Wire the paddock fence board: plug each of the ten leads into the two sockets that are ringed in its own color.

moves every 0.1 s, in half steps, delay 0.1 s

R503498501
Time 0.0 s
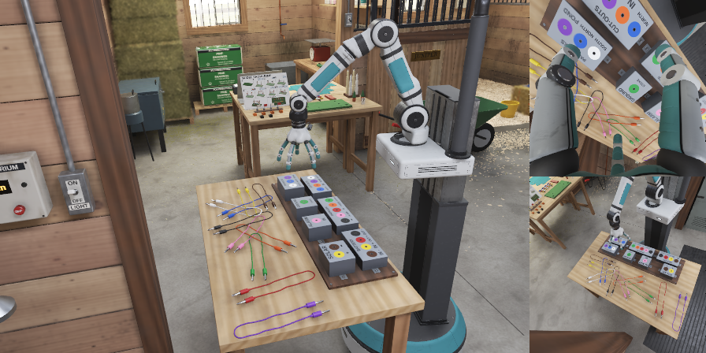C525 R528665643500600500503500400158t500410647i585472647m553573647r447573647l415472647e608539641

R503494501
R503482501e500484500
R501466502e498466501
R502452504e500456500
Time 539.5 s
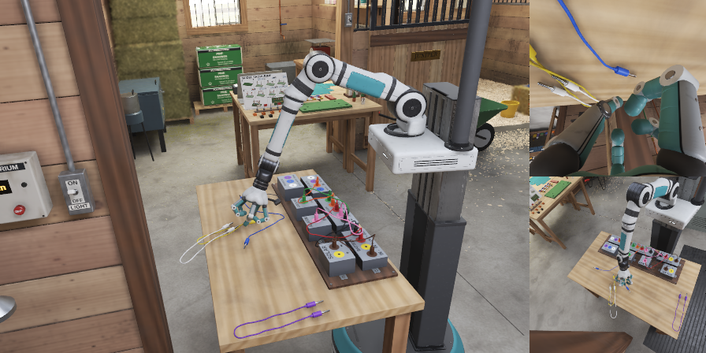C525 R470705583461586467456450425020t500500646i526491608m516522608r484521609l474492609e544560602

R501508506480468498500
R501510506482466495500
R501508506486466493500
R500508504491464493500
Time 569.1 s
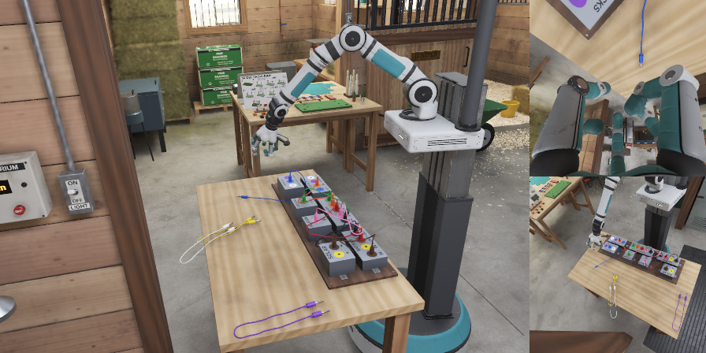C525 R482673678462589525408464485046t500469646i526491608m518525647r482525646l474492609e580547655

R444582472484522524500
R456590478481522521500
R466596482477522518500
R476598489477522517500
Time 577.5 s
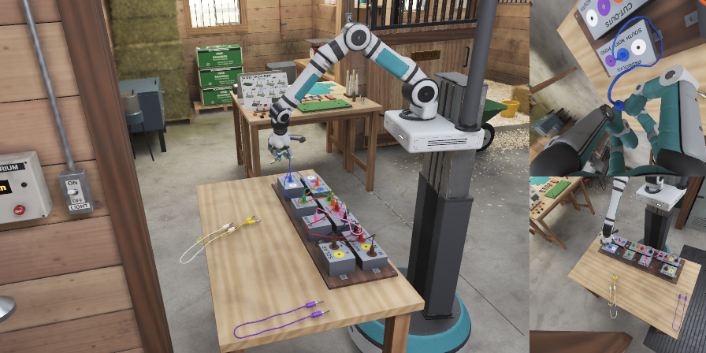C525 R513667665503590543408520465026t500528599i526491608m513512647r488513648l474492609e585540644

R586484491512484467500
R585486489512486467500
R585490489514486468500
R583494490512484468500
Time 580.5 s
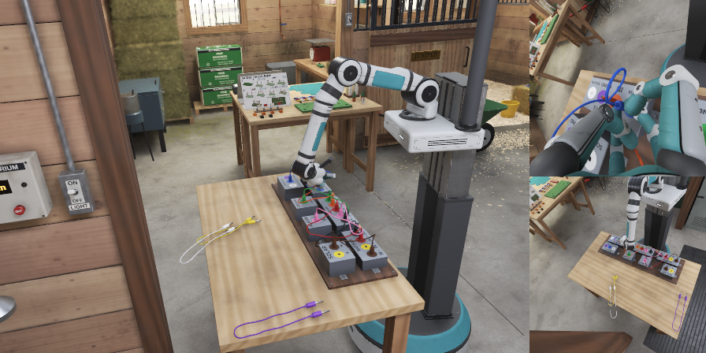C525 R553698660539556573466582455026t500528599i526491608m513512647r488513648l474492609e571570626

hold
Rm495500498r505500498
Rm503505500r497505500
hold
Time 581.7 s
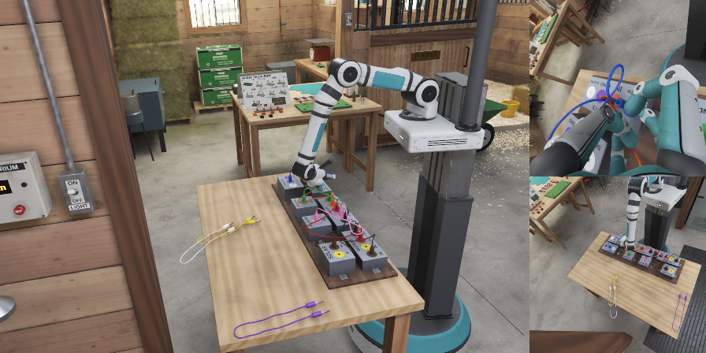C525 R553698660539556573466582455043t500528600i526491608m519524646r482524647l474492609e571571626

hold
Rt500500501m500501500
R502490504494500502500
R502478504486502508500
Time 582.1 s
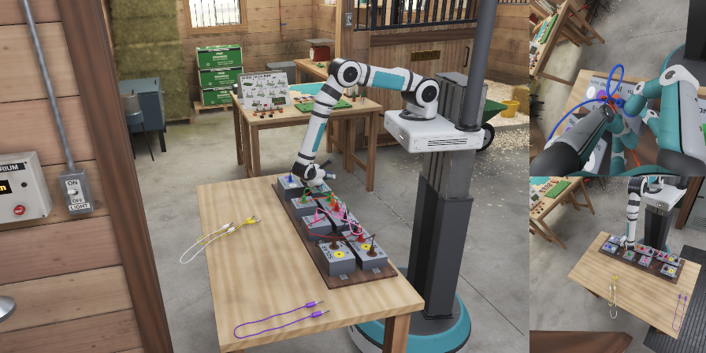C525 R553698660539557573466582454048t500528600i526491608m521527647r480527647l474492609e571571626

R503472503479504516500
R504478505475506517500
R502482506473506518500
R502484504471506519500
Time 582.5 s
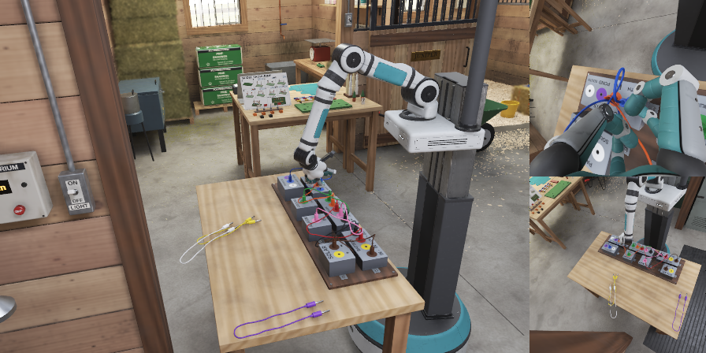C525 R553693660533574559454567442049t500528600i526491608m520528647r480528647l474492609e576555632

R502484504471506519500
R502484506472506516500
R502486504472506516500
R503486503471506519500
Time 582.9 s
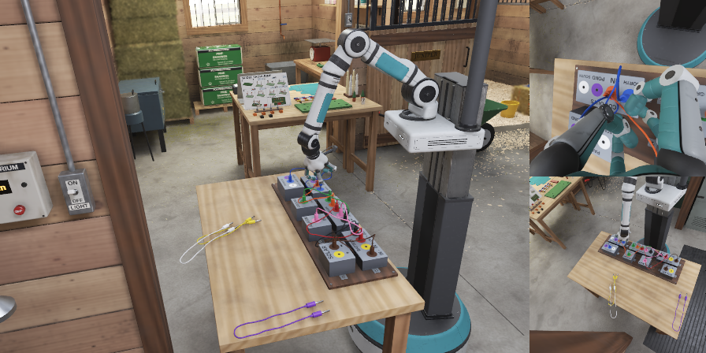C525 R553691660524588540444547432049t500528600i526491608m520528647r480528647l474492609e582544640

R504486505471506519500
R502486506473506518500
R502486506473506518500
R502486504471506519500
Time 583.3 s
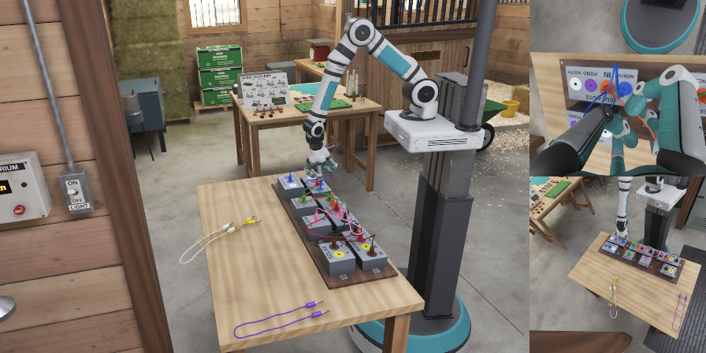C525 R553689660514596523436526428049t500528600i526491608m520528647r480528647l474492609e587537646

R502486504470504517500
R502486506472504516500
R502490506480504513500
hold
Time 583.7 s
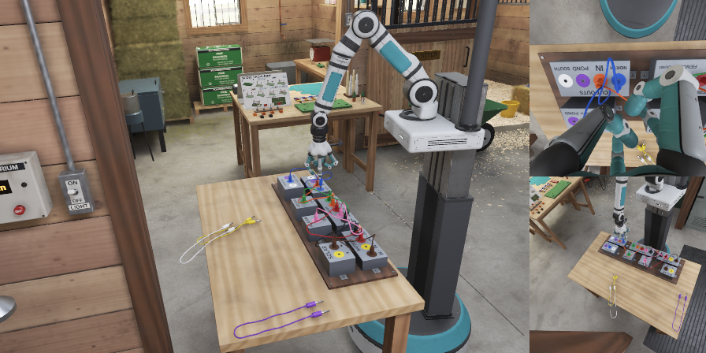C525 R552686660501600501431501427049t500528600i526491608m520528647r480528647l474492609e594531655

hold
hold
hold
Rt500496511m498497500r502497500
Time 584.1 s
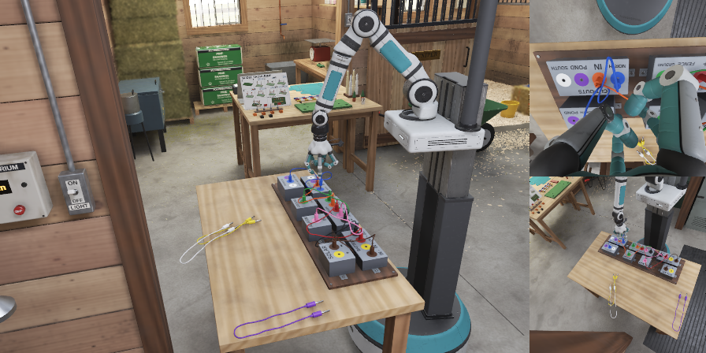C525 R552686660500600500431500427048t500528600i526491608m520528647r480528647l474492609e594531655

Rt500484530
Rt500477534
Rt500483518
Rt500483510
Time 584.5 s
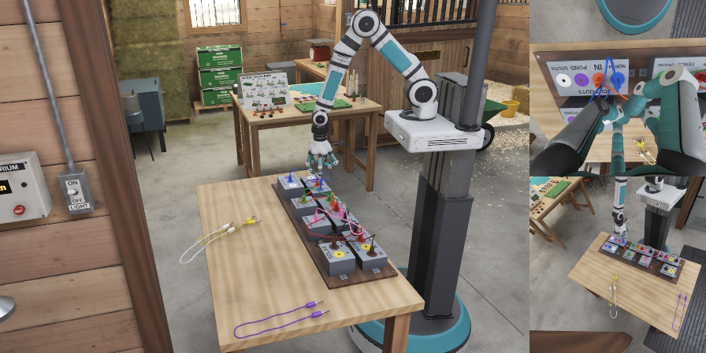C525 R552686660500600500431500427031t500509632i526491608m518525647r482525647l474492609e594531655

Rt500482508
Rt500480509
Rt500479508
Rt500480506
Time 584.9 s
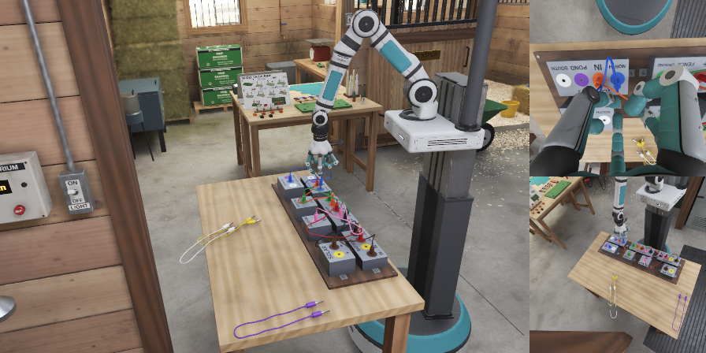C525 R552686660500600500431500427034t500487641i526491608m518525647r482525647l474492609e594531655

Rt500488502
Rt500495499
hold
R503502501t500498500
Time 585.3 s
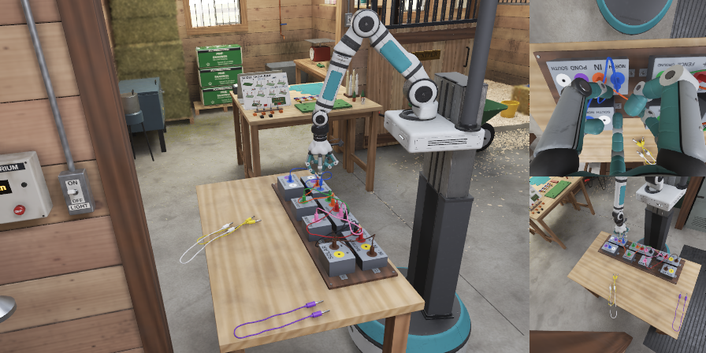C525 R552686660500600500431500427041t500476643i526491608m518525647r482525647l474492609e594531655

R503522501t500494504
R503544501499500503500t500494504
R501544502
R501530502
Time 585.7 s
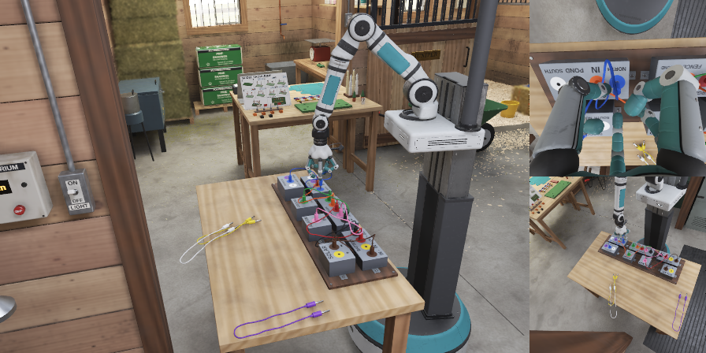C525 R552694660500600500431500427045t500470646i526491608m518525647r482525647l474492609e589536656

R503514501
hold
hold
Rt500510500m494492500r506492500
Rt500512503m495493501r505493501
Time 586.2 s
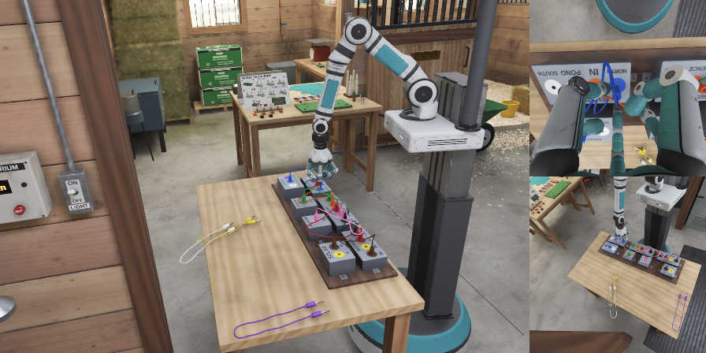C525 R553696660499600500431499427045t500470646i526491608m518525647r482525647l474492609e588537656

Rt500512502m495493501r505493501
Rt500513499m495493500r505493500
Rt500510498m495493500r505493500
Rm494493500r505493500
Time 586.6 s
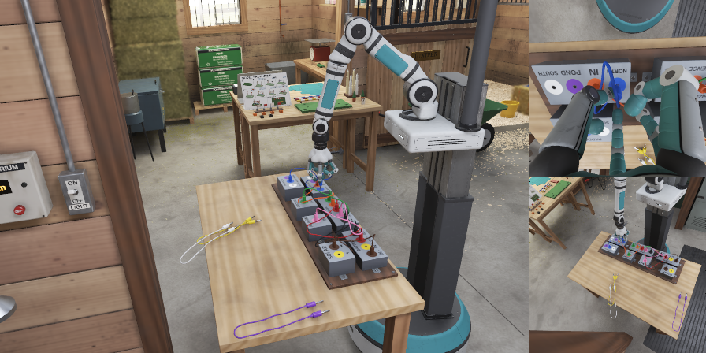C525 R553696660499600500431499427021t500486648i526491608m512516648r488516648l474492609e588537656

Rm494492498r506492498
Rm493490496r507490496
Rm494491496
Rm495494497
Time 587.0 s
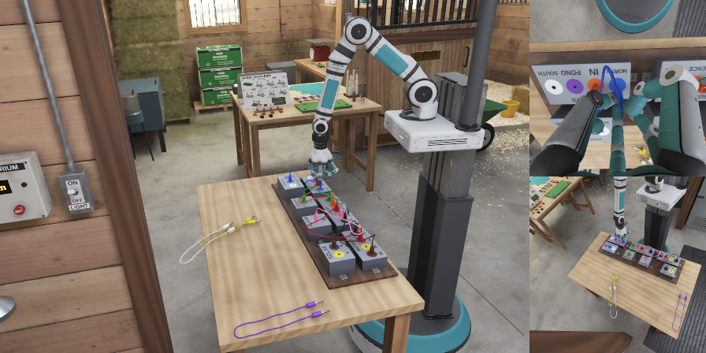C525 R553695660499600500431499427005t500489647i526491608m507508647r494507646l474492609e588537656

Rt500502499
Rt500504498
Rt500505497m494494495r504498498
Rt500506497m492491492r506497497
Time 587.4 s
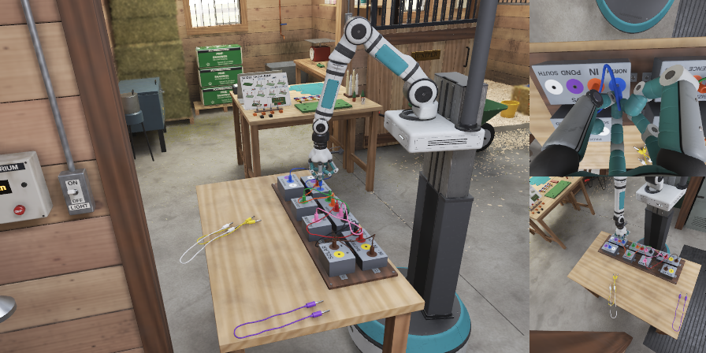C525 R553695660499600500431499427002t500489647i526491608m506507647r495504645l474492609e588537656

Rt500507496m489489490r508497496
R500500500m488487488r510496495
Rt500508495r507497497
Rt500509495m490490491r504499498
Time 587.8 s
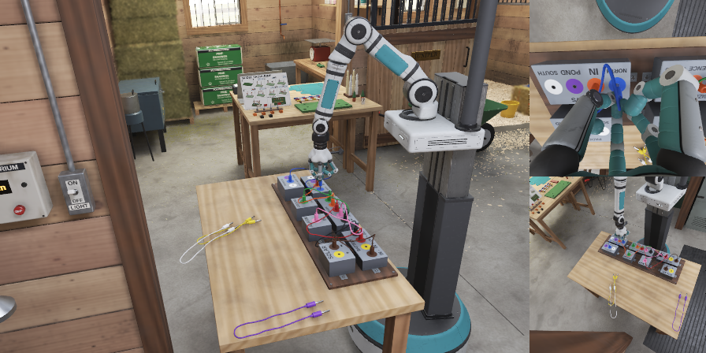C525 R552696659499600500431499427001t500489647i526491608m506506646r495504645l474492609e588537656

Rt500509496m494495496r503500499
Rm493493495r504500498
R503502501m491491493r504499498
R503506501t500508497m489487490r503499498
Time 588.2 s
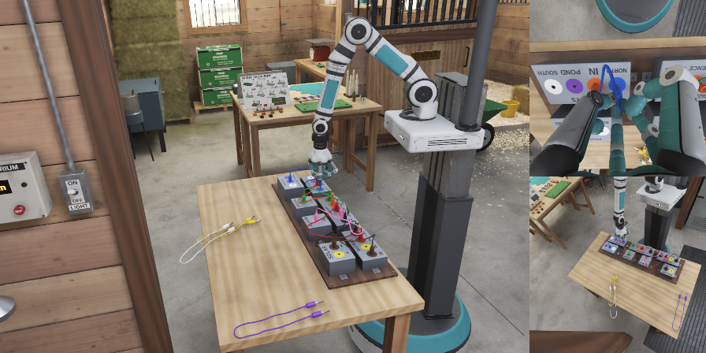C525 R552696659499600500431499427001t500490647i526491608m505507646r495505645l474492609e588537656

R503512501t500507497m488486488r505498497
R503518501t500506497r505498498
R503522501t500505496m489486488r504499499
R502522499
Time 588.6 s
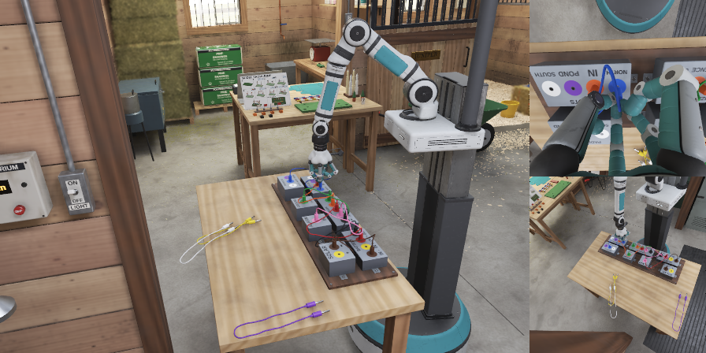C525 R552698660499600500431500427001t500490647i526491608m504507646r494504645l474492609e586539656

R502528499t500500499m496494496r505499498
R503532501t500501499m495492495r508499497
R503528501t500503499m493490493r505500498
R504522500t500505499m491488492r504500499
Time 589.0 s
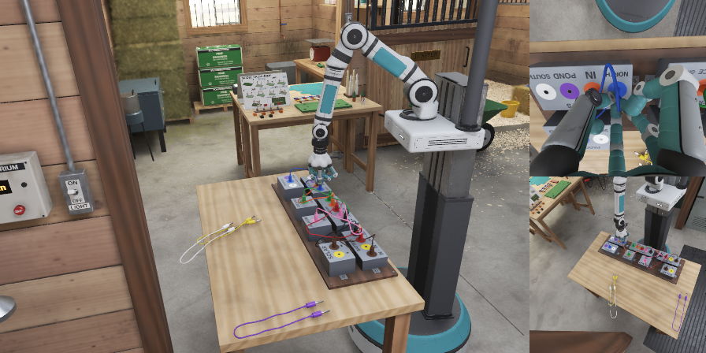C525 R552701660499600500431499427001t500488647i526491608m505505645r494503645l474492609e584542656

R504518500t500507499m491489493
R504506500t500508499m490490493r504501499
R503498501
R502496499t500501498m498497497r504500499
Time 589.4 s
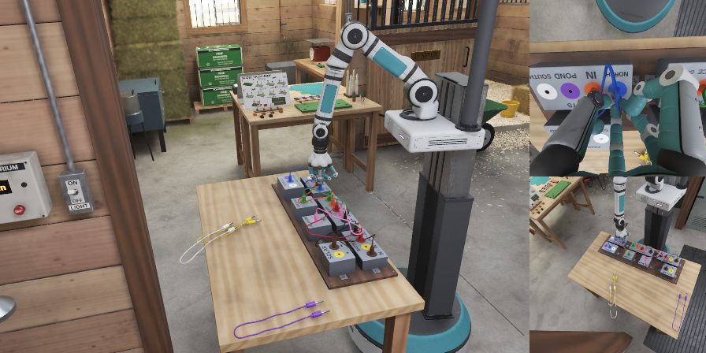C525 R552701660499600500431500427001t500489648i526491608m505506647r494504645l474492609e584541656

R502496499t500502496m498497497
Rt500501495
Rt500505492m497496497
Rt500507493m495495496r504500498
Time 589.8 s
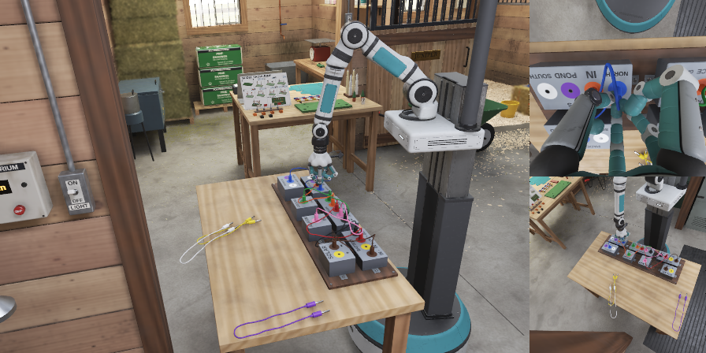C525 R552700660499600500431500427002t500488645i526491608m505506646r495504645l474492609e585541656

Rt500508496m493492494r503500499
Rt500488498m505507501r496508501
Rt500489497
Rt500488497m505507501r497508501
Rt500486503m505507500r496508500
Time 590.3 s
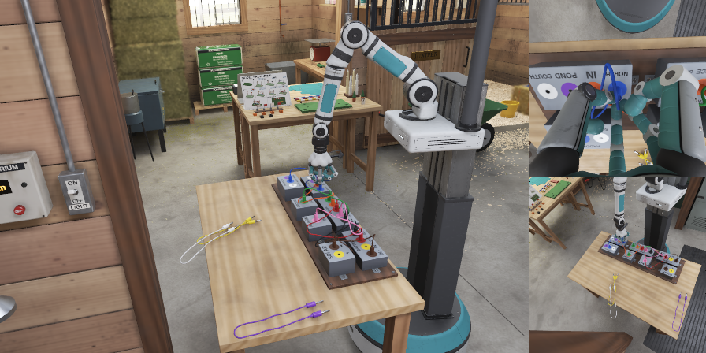C525 R552700660499600500431499427012t500482641i526491608m507510646r492508646l474492609e585541656

Rt500490505m505507500r495508500
R503498501t500494505m505507500r495507500
Rm506508500r494509501
Rm505507500r494508501
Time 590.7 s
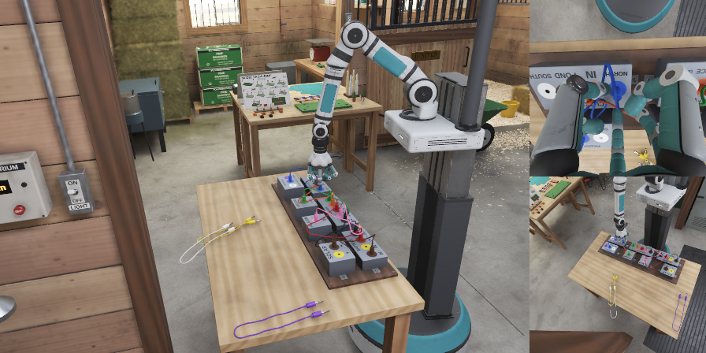C525 R552700659499600500431499427034t500470646i526491608m513518646r487518646l474492609e585541656

Rt500500501
hold
hold
R501468502
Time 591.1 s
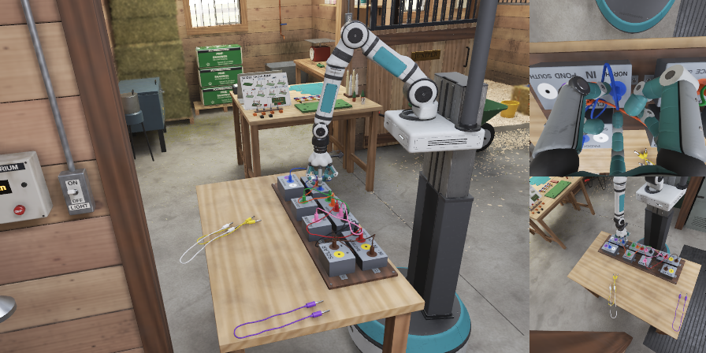C525 R552700659499600500431499427044t500470647i526491608m518524646r482524647l474492609e585541656

R501436502
R503422501
R504424500
R503424501
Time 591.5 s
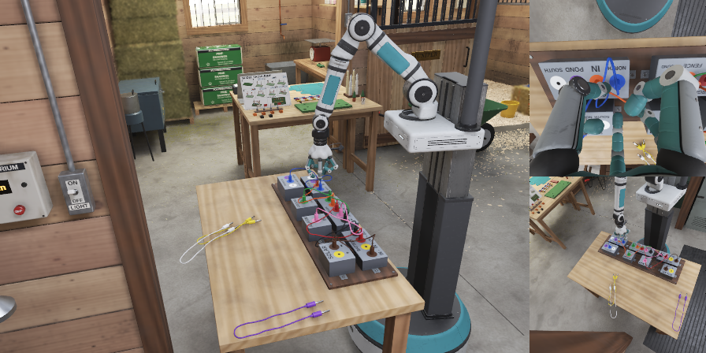C525 R552687659499600500431499427045t500470647i526491608m518524646r482525647l474492609e596530655

R501430502
R501456502
hold
hold
